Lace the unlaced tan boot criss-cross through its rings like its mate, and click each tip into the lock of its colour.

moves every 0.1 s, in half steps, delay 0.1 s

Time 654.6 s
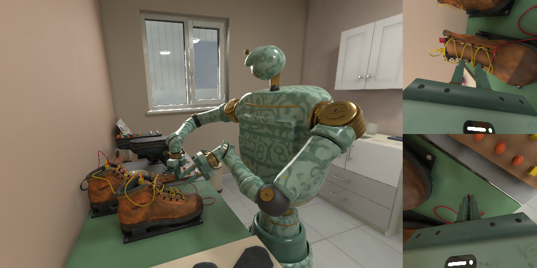C512 R465617482505600500541498591004e491546547 L477590422416546472546589507025e550581373

R499444469495440485500
R500442465493438484500
R501442463493438484500
R502444462492438486500
R502446462490438485500
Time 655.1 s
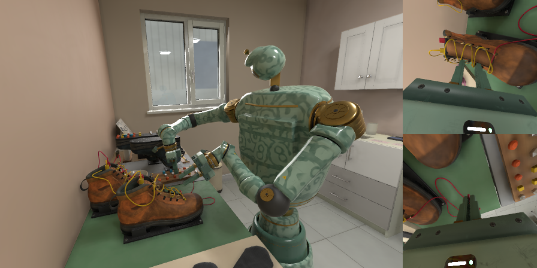C512 R465601473519598501482503598004e483544538 L477590422416546472546589507025e550581373

R500450461488438486500
R501456459486438485500
R501462459486438485500
R501466459484438484500
R502472457481440484500
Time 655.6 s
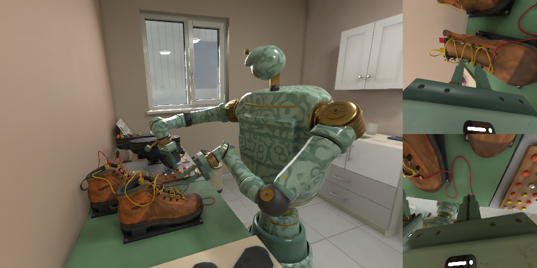C512 R465590462532595503434520572004e475540527 L477590422416546472546589507025e550581373

R502476457480440483500
R504480454480440483500
R505482447479442485500
R510486436477442484500
R517488424479444485500 L501498498
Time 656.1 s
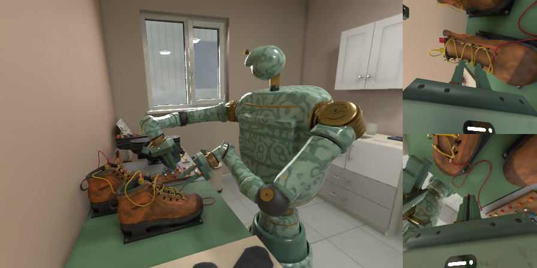C512 R466586450543590505413540529004e471538516 L477590422416546472546589507025e550581373

R524494408480452486500 L500494500
R532502396484464488500 L500488500
R533510397486474492500 L501482503
R531514404489482496500 L502478504
R526516429492490498500 L502480504
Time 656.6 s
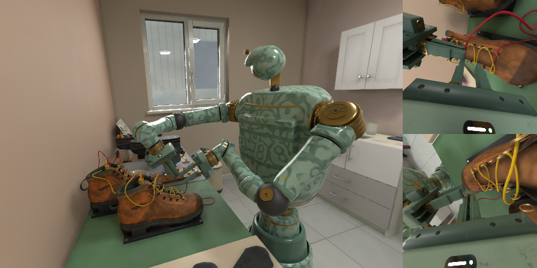C512 R472586426550586508414551491004e468538492 L477588421416546471546588507023e550581373

R526518441494496499500 L499476525503506502503
R501498503500500500500 L501498503500500500500
hold
hold
hold
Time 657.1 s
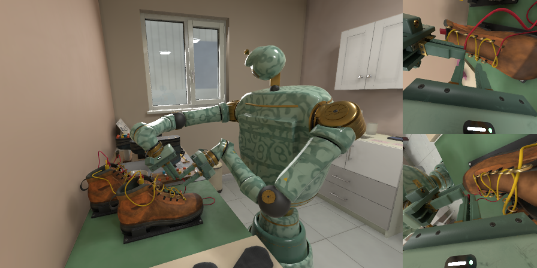C512 R473586423551585511416552487004e468536485 L477588418419548465548587509025e552583375

hold
hold
R501500503
hold
L501498503
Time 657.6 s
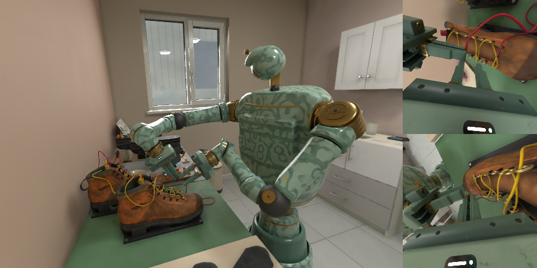C512 R473586423551585511416552487004e468536485 L477588418418547467548588508025e551582374

hold
hold
hold
hold
hold
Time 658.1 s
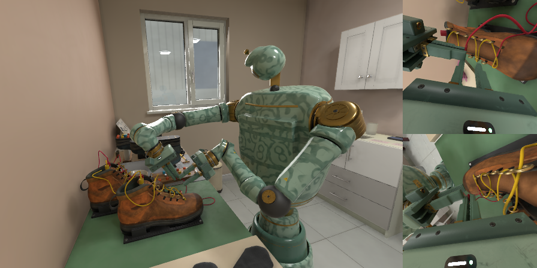C512 R473586423551585511416552487004e468536485 L477588418418547467548588508025e551582374

hold
hold
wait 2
L509494505
L515488509
L519484516501504503500
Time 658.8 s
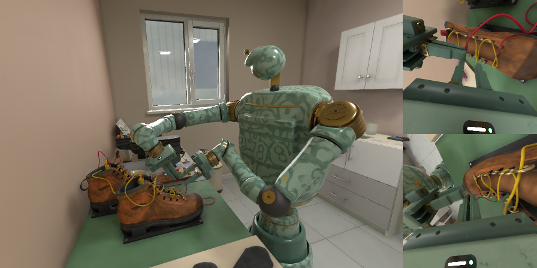C512 R473586423551585512416552486004e468536485 L478588418418547467548588508026e551583374

R498500499 L517484519502508504500
R501500494499502502500 L507488520502508504500
R504502486 L495492520502508504500
R506504482497502501500 L486498512502506504500
R506506478 L483504501502504501500e485482486
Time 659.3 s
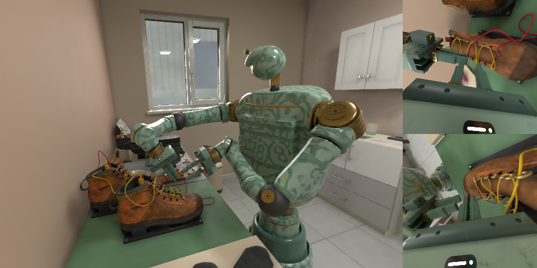C512 R473586421550586510415551487004e468537484 L479585423415545473545589507026e551583375

R506506478497502501500 L489504498
R506506482
R505502491497500501500
hold
hold
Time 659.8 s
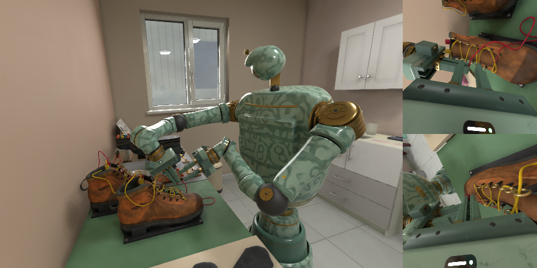C512 R475588417550586508415551487004e469538481 L477585423415545474545589507026e549581373

hold
L490504497502500501489
L480510495503500499500
L474514494
L475512495
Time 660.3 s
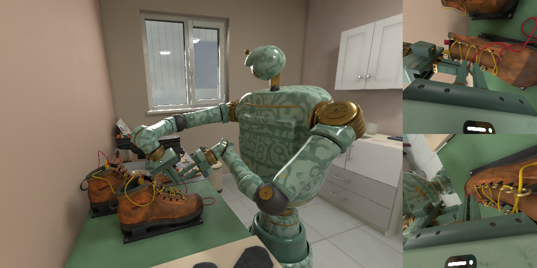C512 R475588417550586508415551487004e469538481 L474587422415546474546589508015e549580372

L486506496503502499500
hold
L500498500500500500500
L502498501500500500485
L502500501500500500500
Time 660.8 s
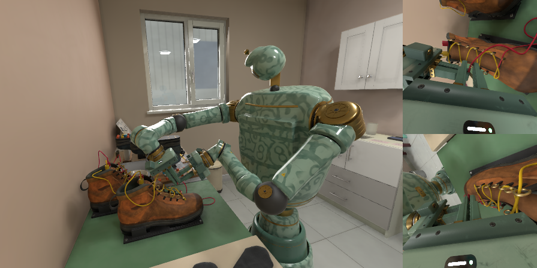C512 R474588417550586508415551487004e469538481 L472588422415547475546588508006e548578371

hold
L500498500
R500500500500500500510
hold
hold
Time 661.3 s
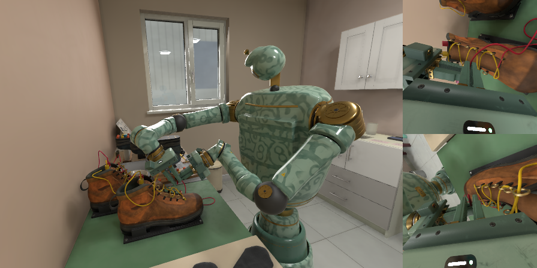C512 R474588417550586508415551487014e469538481 L472588422415547475546588509004e548578371

hold
R504498498
R505496487502500501500
R508494475504498505500 L502500501
R508498470511494513500 L503508502500498496500
R507506472517490522500 L507520509501496491500
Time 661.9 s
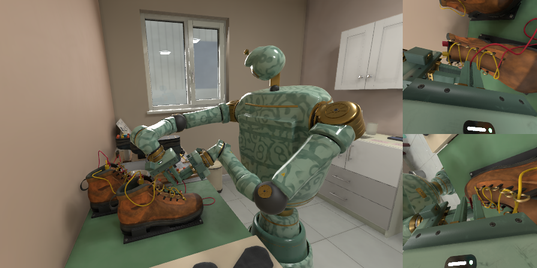C512 R475587413548587510414549487014e470537475 L472588422415547475546588509004e548578372

R504510477521488527500 L508530514500496488500
R501512482520486528500 L510538518500494484500
R499512486520486528500 L508542514500494484500
R498514487520486528514 L503540511501494487500e499504521
R499520490521488527500 L495534501501496491500
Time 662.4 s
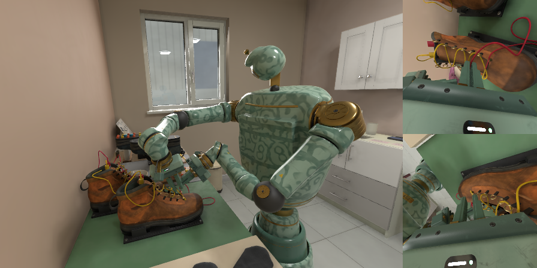C512 R476590408527592529407533484014e474531463 L473596425422556471555583511004e549581378

R498524492520488526500 L489526496501500494500
R497528501515490518500 L489518496
R496526507509494512500 L490510497
R498518508 L494504499
hold
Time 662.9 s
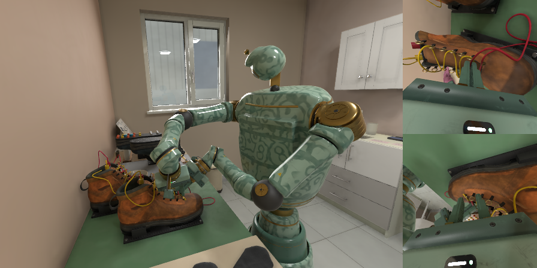C512 R476597407507589545404518479028e479531453 L471603424425560471559580512004e548580378

hold
hold
R501506505500500500486 L502502492
R502512508 L502502485
R501518510 L503502479
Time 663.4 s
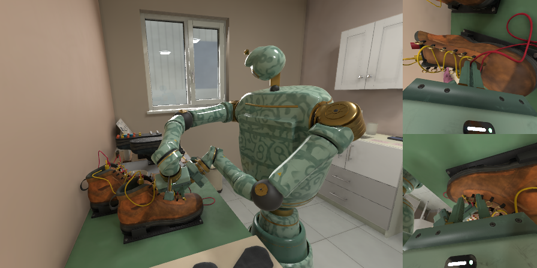C512 R475598408506589545404517479016e479531453 L471603423425560471559580512004e548580378

R501518510 L505500475
R501520510503498499500 L505500475
R502520508 L504502477
R502518508 L502502485
R502514508
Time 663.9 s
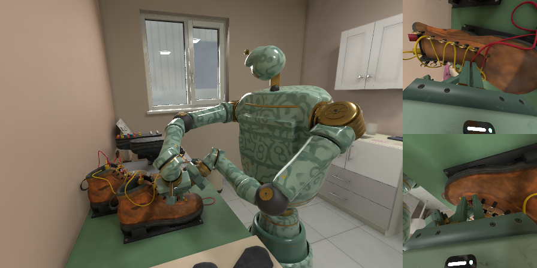C512 R476604411506588546404518479014e478535455 L472603418425560472559580513004e550581372

R501508505e499512506
Re500510504
hold
R500498500502500501486
hold
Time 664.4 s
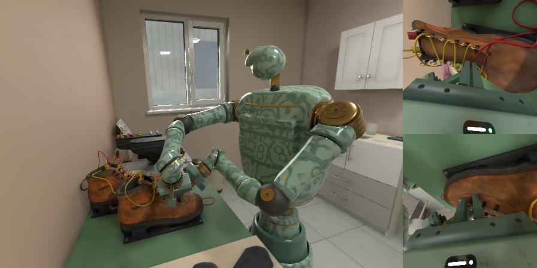C512 R476606412506588546404517479008e478537455 L472603418425560471559580513004e550580372

hold
hold
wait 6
L501502498498498499510
L501502498498498499508
R500498500 L501504498
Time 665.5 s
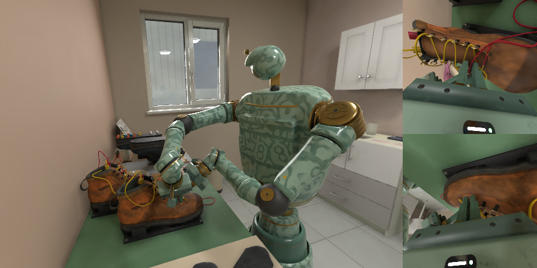C512 R476605412506588547404517479004e478537455 L472603418425559471559580512013e550580372

hold
R501498491497502501500
R501498479495508504500
R501496466491514507500 L504500500
R502496457490520508500 L514494504
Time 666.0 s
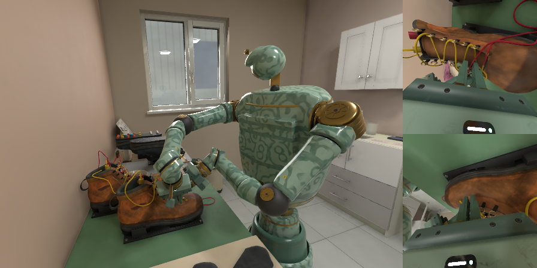C512 R476605408506590544402514484004e479537453 L472603418425560470559580512012e550581373

R503494460487526511500 L522488506500500500500
R504488474482532515500 L523482509
R503484488477538519500 L520482509502500501500
R500482496474546520500 L517482510505498503500
R499480502473550521500 L520480509509494505500
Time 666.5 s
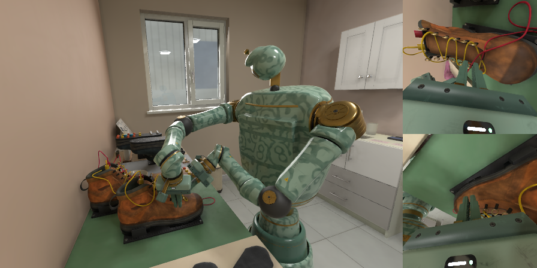C512 R476602402504596529400502510004e478538455 L477599419425560471559580513012e552583374

R498480508472552523500 L523476512511492509500e510514511
R497482512472552523500 L525474513513492510500e511512509
R494482518473552521500e480502560 L519478511511494509500
R493482519473552521500e482490559 L512486507507496504514
R494484522473552521500e484486555
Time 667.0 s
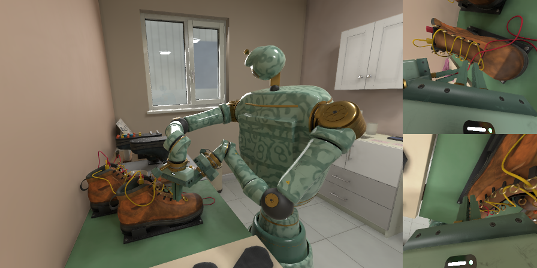C512 R474597404492600506417490555004e472542471 L482594422422557473552582524012e555586376

R494486526473552521500e486486552
R493486528474554520500e487476546
R493486528476556514500e491476539
R492488525477558507500e494478534 L502498501
R492490525481558500500e497492528
